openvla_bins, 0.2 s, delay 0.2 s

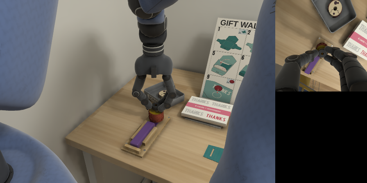R 55 39 830, 6 85 53, 100 -2 -7, 17, tips 0 -19 176, 15 20 177, -15 20 178. Camera 553, -6 -84 -53

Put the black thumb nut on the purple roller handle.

129 128 129 132 194 170 3 128 128 128 128 128 128 128 128 128
